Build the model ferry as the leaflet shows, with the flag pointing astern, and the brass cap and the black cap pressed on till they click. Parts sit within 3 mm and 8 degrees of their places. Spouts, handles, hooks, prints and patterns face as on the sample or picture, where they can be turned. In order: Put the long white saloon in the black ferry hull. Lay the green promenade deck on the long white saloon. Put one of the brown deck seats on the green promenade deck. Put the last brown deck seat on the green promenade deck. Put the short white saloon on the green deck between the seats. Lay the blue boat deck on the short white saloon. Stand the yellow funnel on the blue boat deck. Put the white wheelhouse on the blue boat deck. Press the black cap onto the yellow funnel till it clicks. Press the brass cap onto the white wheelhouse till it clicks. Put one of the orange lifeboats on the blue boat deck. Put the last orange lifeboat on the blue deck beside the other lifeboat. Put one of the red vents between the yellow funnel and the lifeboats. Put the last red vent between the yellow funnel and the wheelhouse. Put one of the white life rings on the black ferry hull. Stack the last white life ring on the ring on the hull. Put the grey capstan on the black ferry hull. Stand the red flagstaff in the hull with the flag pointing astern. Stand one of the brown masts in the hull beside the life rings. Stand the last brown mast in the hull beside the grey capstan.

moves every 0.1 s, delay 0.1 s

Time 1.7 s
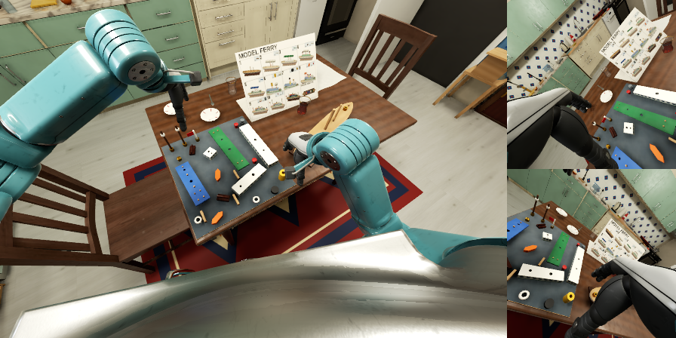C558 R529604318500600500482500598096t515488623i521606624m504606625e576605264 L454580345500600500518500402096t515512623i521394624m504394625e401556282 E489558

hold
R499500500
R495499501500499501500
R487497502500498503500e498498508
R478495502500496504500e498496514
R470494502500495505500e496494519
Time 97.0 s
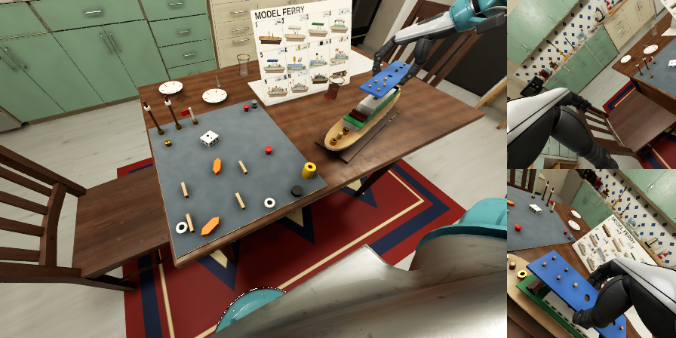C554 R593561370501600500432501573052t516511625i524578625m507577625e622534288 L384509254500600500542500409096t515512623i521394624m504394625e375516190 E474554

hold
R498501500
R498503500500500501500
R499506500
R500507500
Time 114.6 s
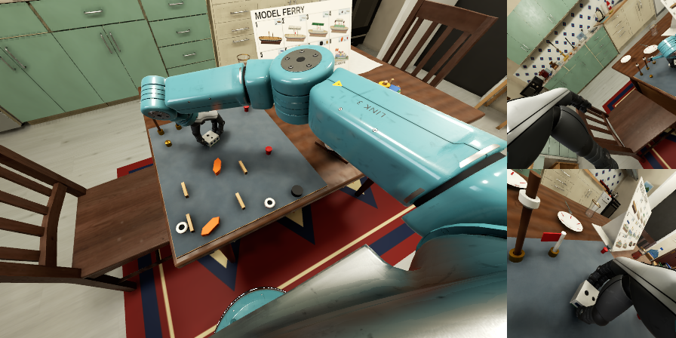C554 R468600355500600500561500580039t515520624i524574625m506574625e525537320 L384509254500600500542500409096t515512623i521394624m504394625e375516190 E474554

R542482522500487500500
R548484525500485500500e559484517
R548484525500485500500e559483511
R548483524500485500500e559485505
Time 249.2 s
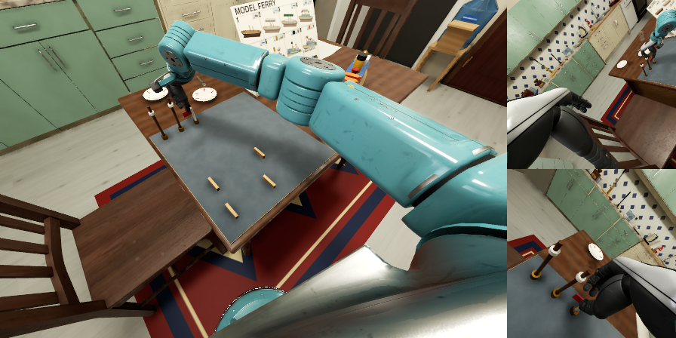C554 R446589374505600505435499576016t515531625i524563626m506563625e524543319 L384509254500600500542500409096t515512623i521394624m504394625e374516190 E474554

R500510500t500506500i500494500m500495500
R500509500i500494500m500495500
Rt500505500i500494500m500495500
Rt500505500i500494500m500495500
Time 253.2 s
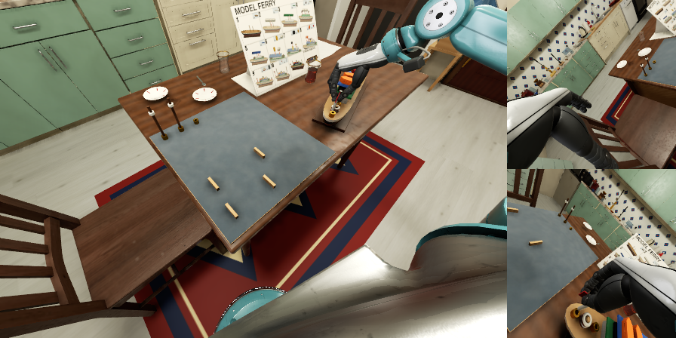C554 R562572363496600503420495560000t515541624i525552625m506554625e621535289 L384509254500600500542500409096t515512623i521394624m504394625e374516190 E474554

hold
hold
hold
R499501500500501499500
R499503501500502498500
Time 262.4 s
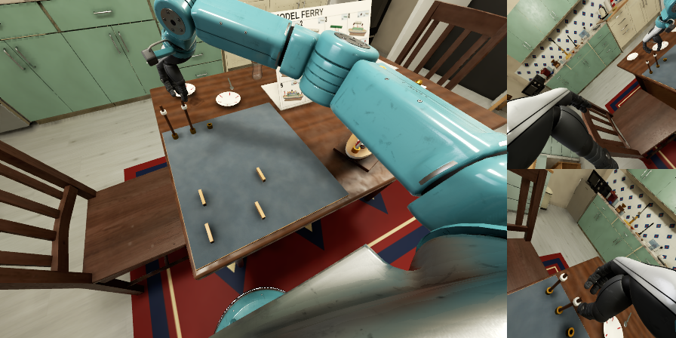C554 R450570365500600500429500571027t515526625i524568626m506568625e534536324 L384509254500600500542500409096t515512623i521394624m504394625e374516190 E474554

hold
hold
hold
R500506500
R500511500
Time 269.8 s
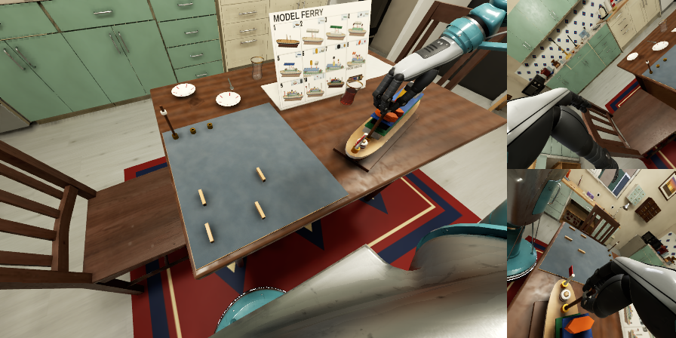C554 R582566340500600496400500499007t514536623i524559625m506556624e626531280 L384509254500600500542500409096t515512623i521394624m504394625e375516190 E474554

hold
Rt501513496
Rt501514496
hold
R501502500t502514495
R501500500
R500499500t501507498i499496499m500497499
Rt500499500i500499500m500499500
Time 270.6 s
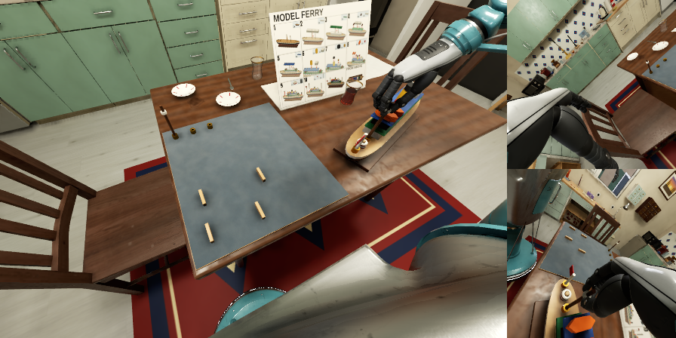C554 R582566340500600496400500499006t514536624i524559625m506556624e626531280 L384509254500600500542500409096t515512623i521394624m504394625e375516190 E474554

Ri500501500m500501500
Rt500498500i500501500m500502500
Rt500498500i500502500m500503500
Ri500502500m500503500
hold
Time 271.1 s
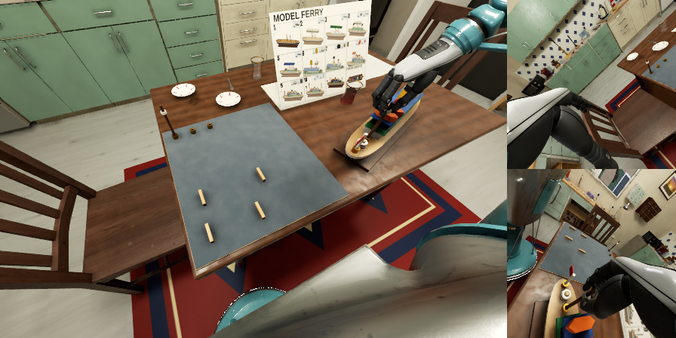C554 R582565340500600496400500499013t514533624i525562625m506560624e626531280 L384509254500600500542500409096t515512623i521394624m504394625e375516190 E474554

Rt500499500m500502500
R500492500t500498500i499501500m500502501
R500478500t501498500m500503501
R488472501500502500500t501494501i499505500m500507501
R468478504500506500500t501494500i500505500
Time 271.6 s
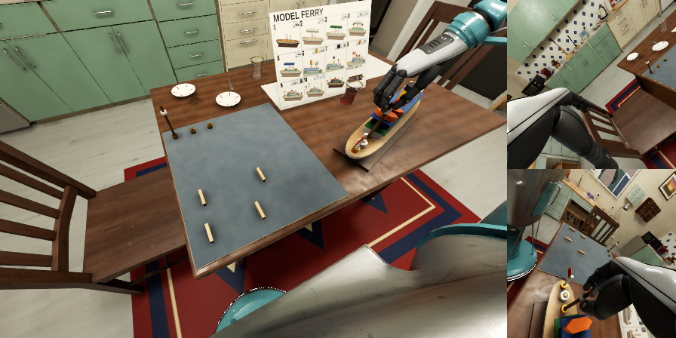C554 R582560340500600496400500499017t515531624i524563625m506562625e625531282 L384509254500600500542500409096t515512623i521394624m504394625e374516190 E474554

R451487506500508500500t500495500
R445490507500509500500
R445491506500509500500
R445491506501509500500
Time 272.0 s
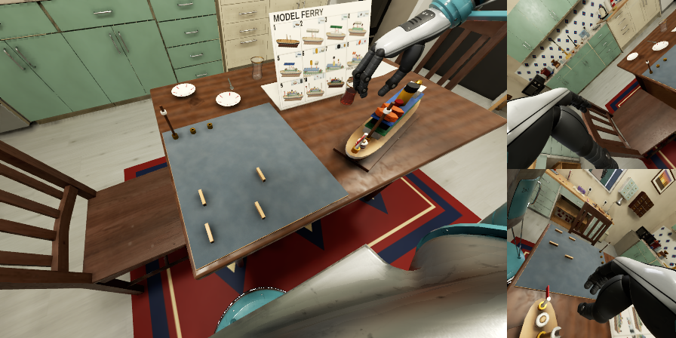C554 R562554343500600496401500510027t515525624i524568625m506568625e620533292 L384509254500600500542500409096t515512623i521394624m504394625e375516190 E474554

R445493506501509500500
R445494506501509500500e475502530
R445495506500510501500e472500530
R445496506500510501500e470499529
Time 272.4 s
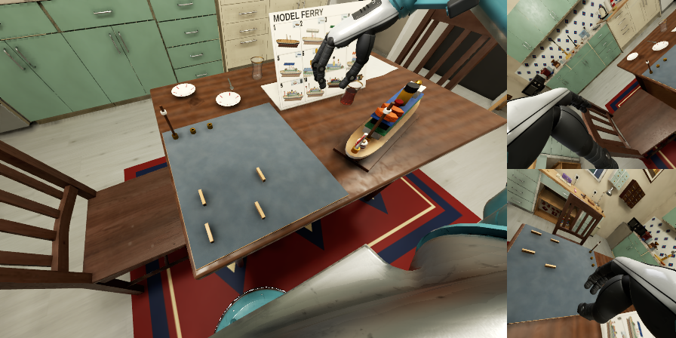C554 R542552345500600497402501521028t515525624i524568625m506568625e613535301 L384509254500600500542500409096t515512623i521394624m504394625e374516190 E474554

R444498507501509500500
R444498507501509500500
R445499506501509500500
R445500506501509501500
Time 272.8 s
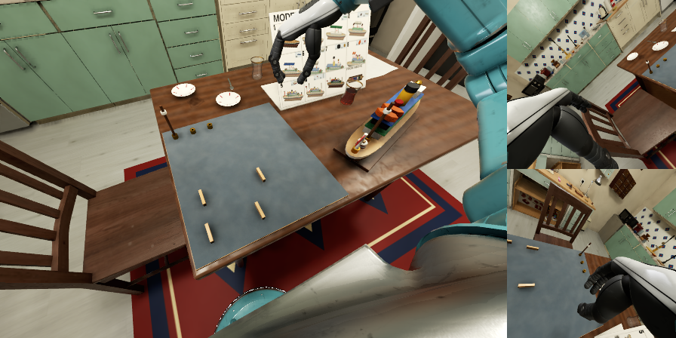C554 R516550349500600498407501536028t515525624i524568625m506568625e594534317 L384509254500600500542500409096t515512623i521394624m504394625e374516190 E474554

R444500506501509501500
R444501506501509500500
R445503506501509500500
R445506506501509500500e454493510
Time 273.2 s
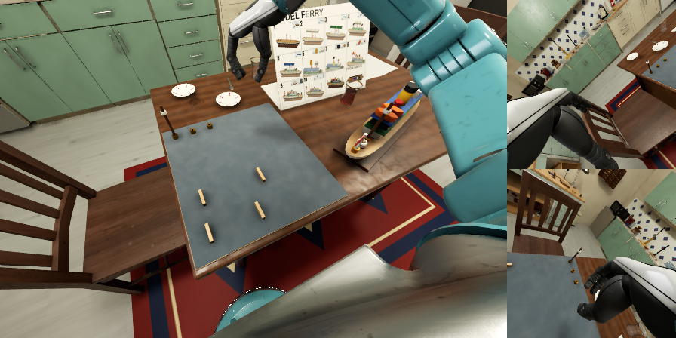C554 R493550351500600498412501547028t515525624i524568625m506568625e574533325 L384509254500600500542500409096t515512623i521394624m504394625e374516190 E474554

R446508506501509501500
R446511506501509500500
R447515507501509500500
R447517507501509500500
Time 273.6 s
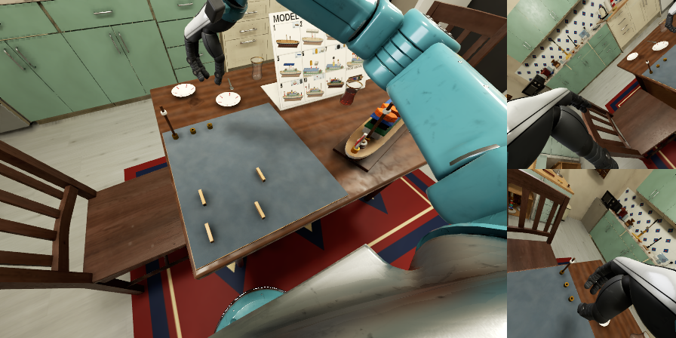C554 R473553354500600499418501557028t515525624i524568625m506568625e559531327 L384509254500600500542500409096t515512623i521394624m504394625e374516190 E474554

R448520506501509501500
R449522506501509501500
R452522506501509500500
R457521506501508500500
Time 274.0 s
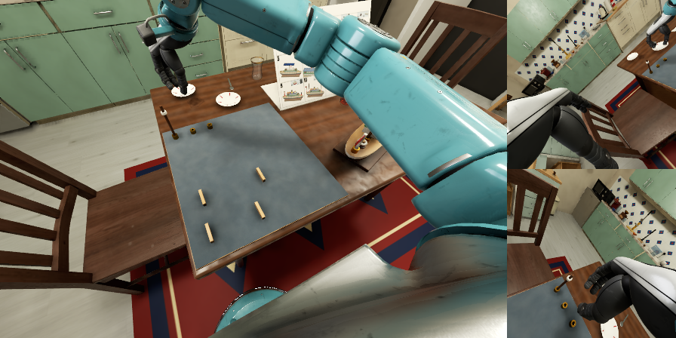C554 R451561357500600499426500567028t515525624i524568625m506568625e538532325 L384509254500600500542500409096t515512623i521394624m504394625e374516190 E474554

R466519505501506500500
R478518503500504500500
R489515502
hold
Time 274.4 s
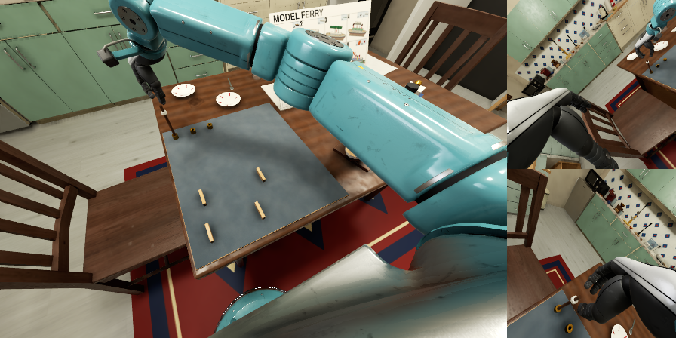C554 R436570358501600500433501574028t515525624i524568625m506568625e520535318 L384509254500600500542500409096t515512623i521394624m504394625e375516190 E474554

hold
hold
hold
hold
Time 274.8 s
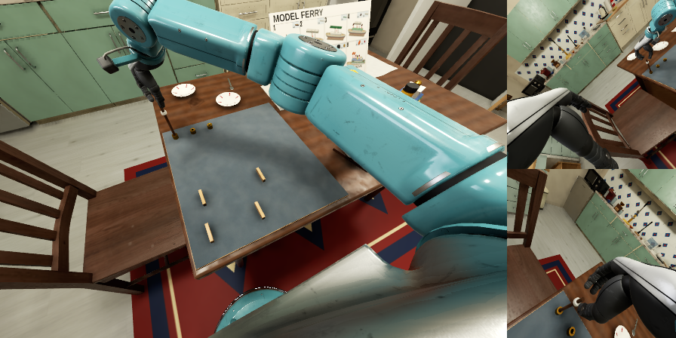C554 R436571359500600500433500574028t515525624i524568625m506568625e520535318 L384509254500600500542500409096t515512623i521394624m504394625e374516190 E474554

R500506500e502500501
R500512500
R500513501
R501512500
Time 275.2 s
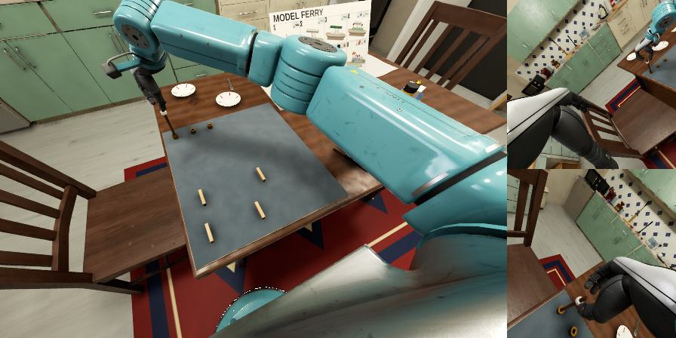C554 R436574359500600500433500574028t515525624i524568625m506568625e521535318 L384509254500600500542500409096t515512623i521394624m504394625e374516190 E474554

R501511500
R500510500t500502500i500497500m500497500
R500509501t500508500i500492500m500495500
R500509500t500510500i500495500m500495500
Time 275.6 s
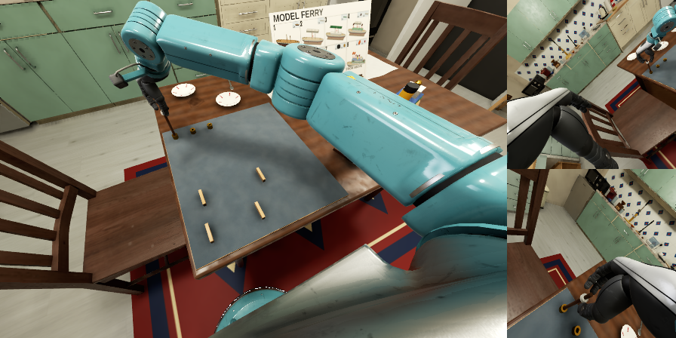C554 R436578359500600500433500574026t515526624i524567625m506567625e521538319 L384509254500600500542500409096t515512623i521394624m504394625e374516190 E474554

R500506500t500504500i500495500m500495500
R500502500t500503500i500496500m500495500
Rt500500499i500498500m500499500
Rt501505499i499497499m500498499
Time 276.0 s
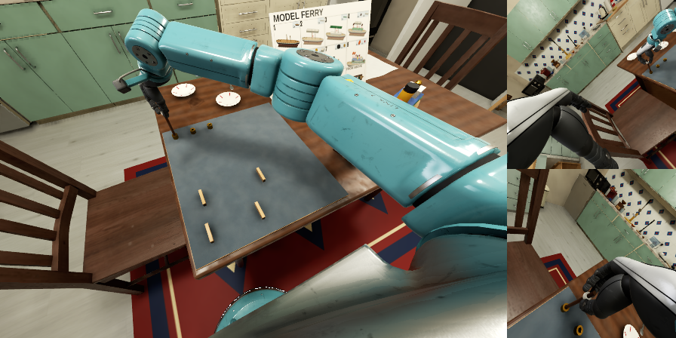C554 R436580359500600500433500574012t515533624i524560626m506560626e521539319 L384509254500600500542500409096t515512623i521394624m504394625e374516190 E474554

Rt500503501i500498500m500498500
Rt500502500i500497499m500497499
Rt500506498i499495499m500495498
Rt501509496i499495498m500495497
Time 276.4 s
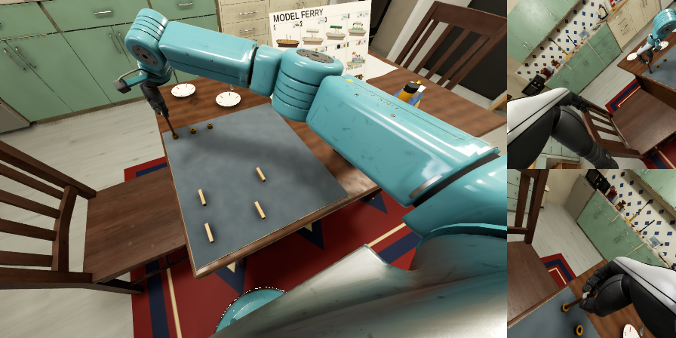C554 R436580359500600500433500574010t515534624i524558625m506559625e521539319 L384509254500600500542500409096t515512623i521394624m504394625e374516190 E474554

hold
Rt501509497
hold
R501492500
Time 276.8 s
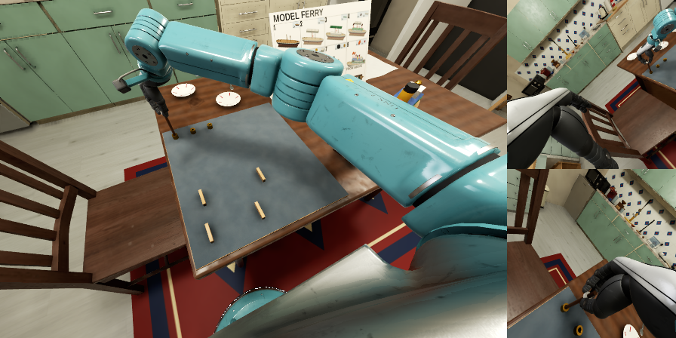C554 R436580359500600500433500574008t515535623i524557625m506559625e521539319 L384509254500600500542500409096t515512623i521394624m504394625e374516190 E474554

R503477501
R515471506500503500500
R534478513500507500500
R549488519500510500500e545495517
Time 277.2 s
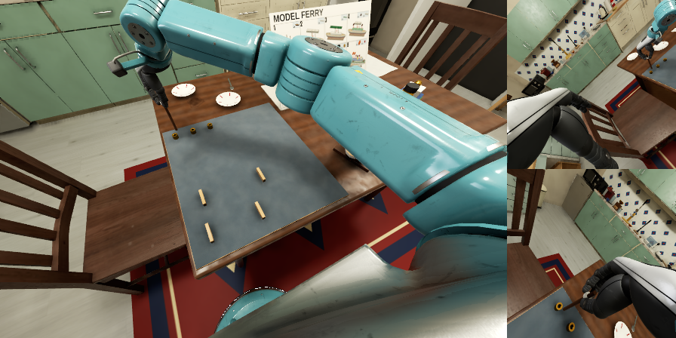C554 R442571361500600500436500577008t515535624i524557625m506559624e527535321 L384509254500600500542500409096t515512623i521394624m504394625e375516190 E474554

R555493521500512500500e548497516
R556494520500512500500e546498512
R555494521500511500500e543499509
R555494521500511500500e541499506
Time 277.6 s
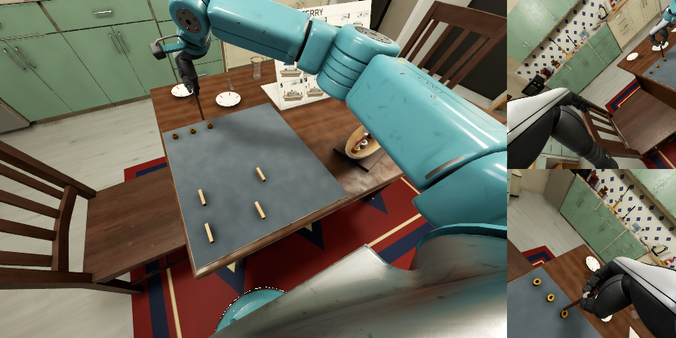C554 R465568370500600501450499587008t515535624i524557625m506559624e547534327 L384509254500600500542500409096t515512623i521394624m504394625e374516190 E474554

R556495521499512499500e540499503
R556493520499512500500e538498501
R556493518500512500500e539498498
R556494516500511500500e539498496
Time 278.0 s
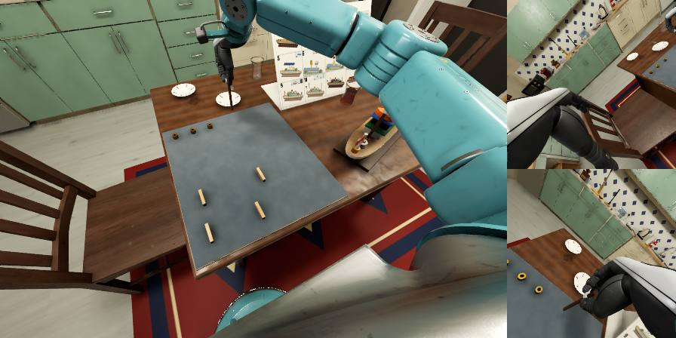C554 R489565378499600500466499594008t515535624i524557625m506559624e564534327 L384509254500600500542500409096t515512623i521394624m504394625e374516190 E474554

R557495515500511499500
R557494514500512499500
R557494512500512500500
R558494511500512500500
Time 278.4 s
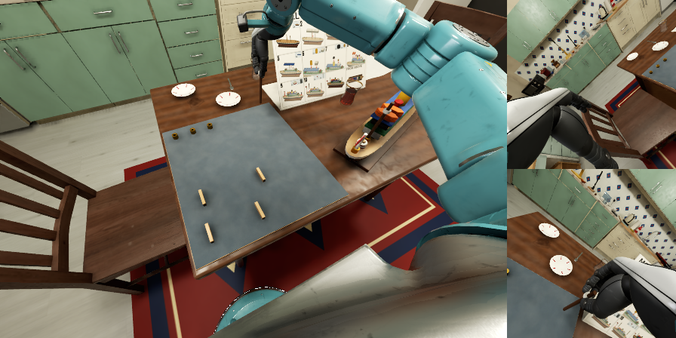C554 R513563383500600501482499598008t515535624i524557625m506559624e579534323 L384509254500600500542500409096t515512623i521394624m504394625e374516190 E474554

R558494510499511500500
R558494510499511499500e530496487
R558494510500512499500e529495486
R558493510500512500500
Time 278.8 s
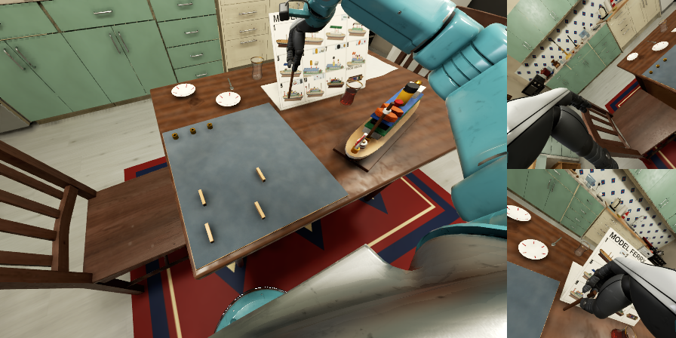C554 R534561386500600500496500600008t515535624i524557625m506559624e589534319 L384509254500600500542500409096t515512623i521394624m504394625e374516190 E474554

R558494509500512500500
R558494509500512500500
R558494509500511499500
R558494509500511499500
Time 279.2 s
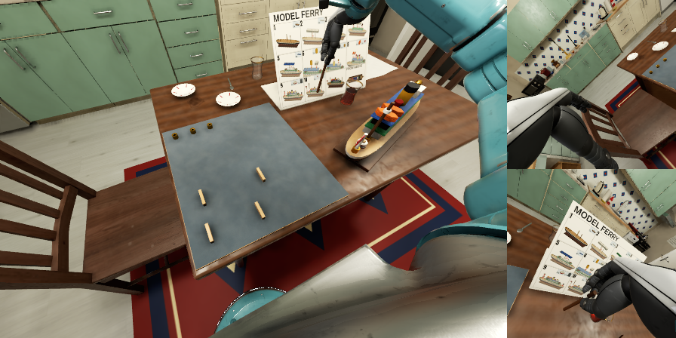C554 R561558390500600500515500599008t515535624i524557625m506559624e601533312 L384509254500600500542500409096t515512623i521394624m504394625e374516190 E474554

R559494507500512500500
R559494505500512500500
R559494503500512500500
R558494502500511499500e513495487
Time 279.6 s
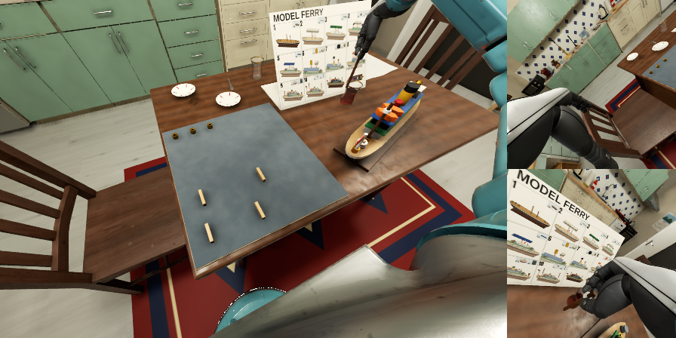C554 R583555392500600500529500596008t515535624i524557625m506559624e606533308 L384509254500600500542500409096t515512623i521394624m504394625e374516190 E474554

R559493500500511499500
R559493499501512500500
R559495498500512500500
R558494497500512499500t500510497i499497499m500496499
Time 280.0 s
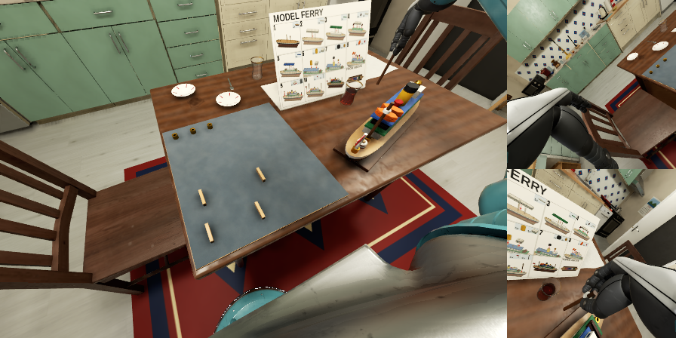C554 R610553392499600500547500588008t515535624i524557625m506559624e611531303 L384509254500600500542500409096t515512623i521394624m504394625e374516190 E474554

R558494497500512499500
R556494497501511499500
R552496498500510500500
R540502498500508500500
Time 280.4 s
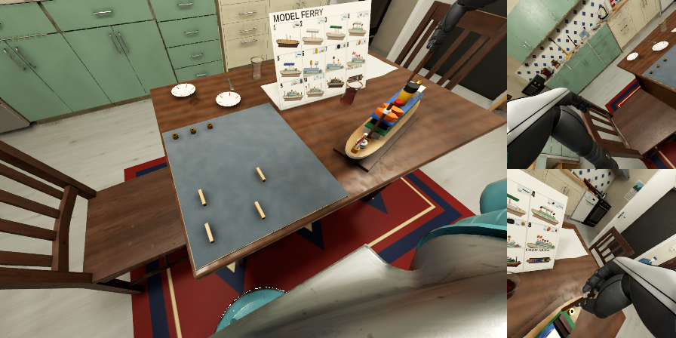C554 R631551390500600500559500581008t515535623i524558625m507560625e611530303 L384509254500600500542500409096t515512623i521394624m504394625e374516190 E474554

R522513499500504499500
R509515500
R503509501
hold
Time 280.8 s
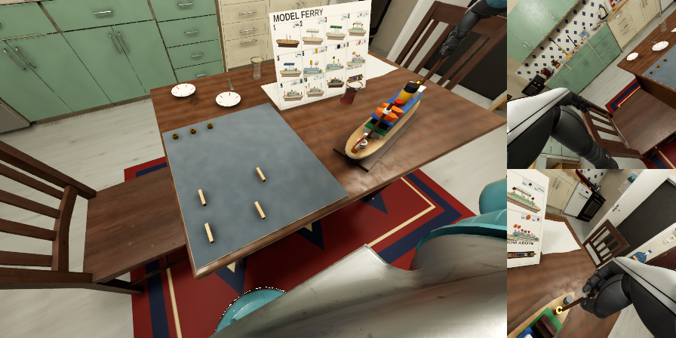C554 R640555390500600500563500578008t515536623i524558625m507560625e611530303 L384509254500600500542500409096t515512623i521394624m504394625e374516190 E474554

hold
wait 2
R500502500501500499500
R500503500502500498500
R500504500502500497500
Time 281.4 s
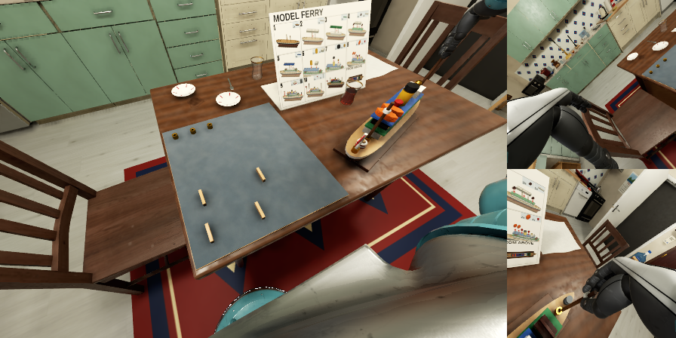C554 R640555390501600500563499578008t515536623i524558625m507560625e611530303 L384509254500600500542500409096t515512623i521394624m504394625e374516190 E474554

R499503501
R500503501501500499500
R500501500t502509497m499495498
hold
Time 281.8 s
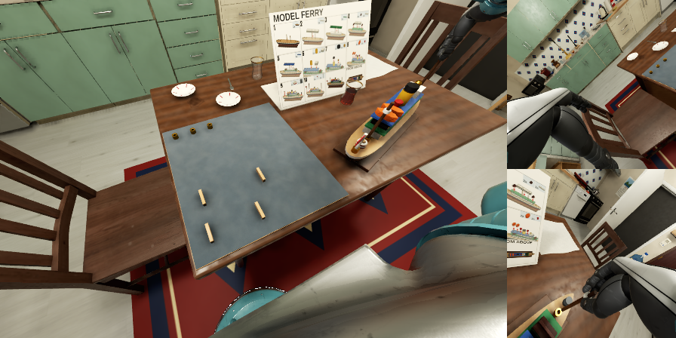C554 R640557390504600503563496578008t515536623i524558625m507560625e613532301 L384509254500600500542500409096t515512623i521394624m504394625e375516190 E474554

hold
hold
R499504500500500499500
R499508499
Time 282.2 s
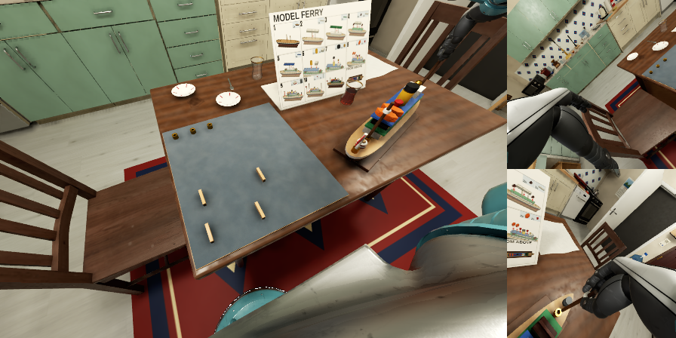C554 R640557390504600503563496578008t515536623i524558625m506560625e613532301 L384509254500600500542500409096t515512623i521394624m504394625e374516190 E474554

R499511499
R500512500
R500511500
R500509500
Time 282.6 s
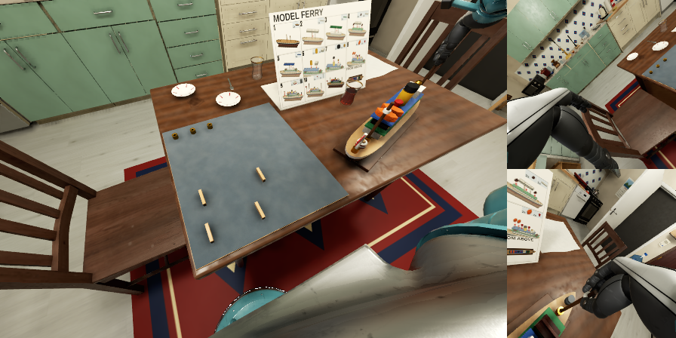C554 R640561390505600503563495578008t515536623i524558625m506560625e614533300 L384509254500600500542500409096t515512623i521394624m504394625e374516190 E474554

hold
hold
hold
hold
hold
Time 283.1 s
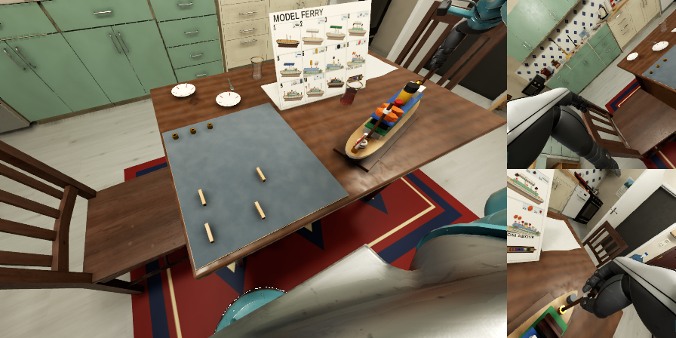C554 R640563390505600503563495578008t515536623i524558625m506560625e615533299 L384509254500600500542500409096t515512623i521394624m504394625e374516190 E474554

R500503500t501514495i499493498m500492497
R501505501t501517493i499492497m500491496
R501507500t501518493i498491497m500490496
R500508500
R500509500
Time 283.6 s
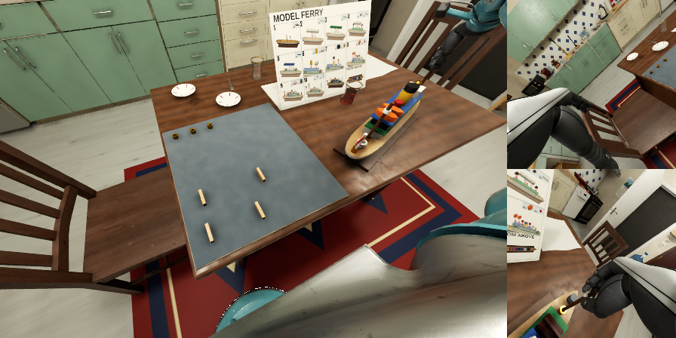C554 R640564390505600503563495578007t515537623i524557625m506559625e615534299 L384509254500600500542500409096t515512623i521394624m504394625e375516190 E474554

R501509500t502516494
R501507500
Rt502515495i499493498m499491497
Rt501514495m499492497
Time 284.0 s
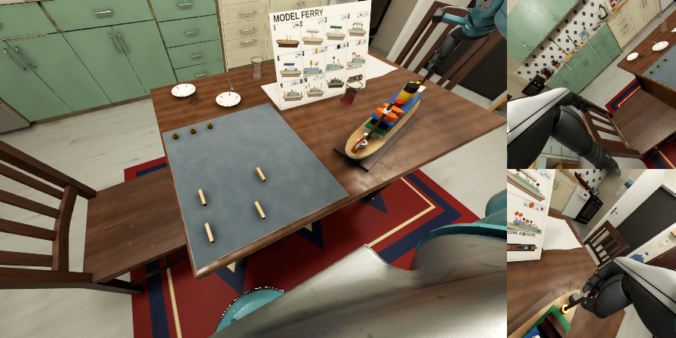C554 R640566390505600503563495578007t515537623i524557625m506559625e616534298 L384509254500600500542500409096t515512623i521394624m504394625e375516190 E474554

hold
Rt501513496i499494498m500493497
R501502500t501511496
R501500500t501511497i499495498
R501499500t501506498i499497499m500497498
R501499500t500501500i499500500m499500500
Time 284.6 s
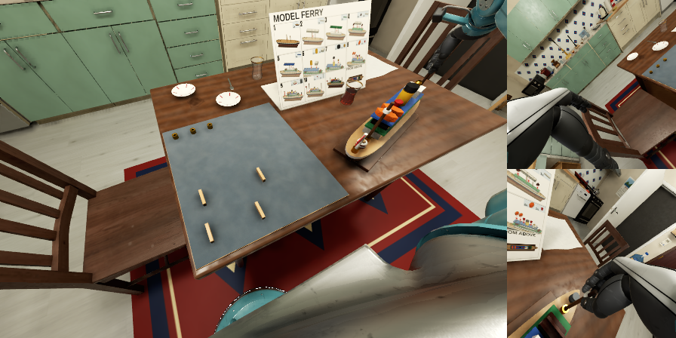C554 R640566390504600503563495578007t515536623i524557625m506559625e615534298 L384509254500600500542500409096t515512623i521394624m504394625e374516190 E474554

Rt500499500i500501500m500501500
Rt500499500i500502500m500501500
Rt500498500i500502500m500502500
Ri500502500m500502500
Rt500498500m500502500
Ri500503500
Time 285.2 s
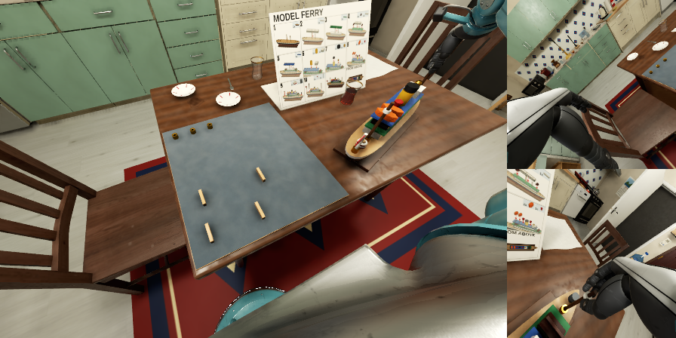C554 R640566390505600503563495578013t515534624i524561625m505562626e615534299 L384509254500600500542500409096t515512623i521394624m504394625e374516190 E474554

R500492500
R500478500t500498501m501501500
R494468493t500493501i500505500m501505500
R483466481499500501500t500488501i500510500m501511500
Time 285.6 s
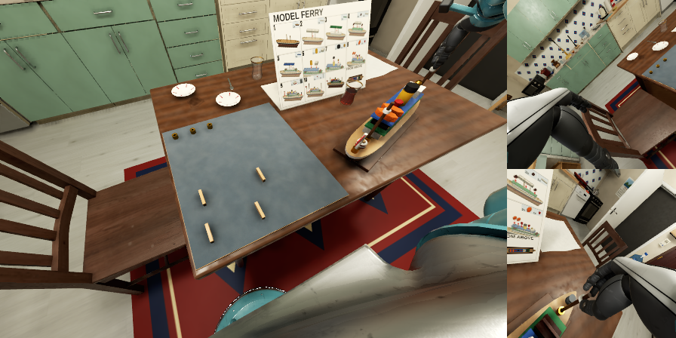C554 R639558389504600503563495578019t515531624i524564625m506564626e615533299 L384509254500600500542500409096t515512623i521394624m504394625e374516190 E474554

R475467470t500484500i500515500m500515500
R472468466498500502500t500482500i500517500m500517500
R472470467
R474473470498500502500
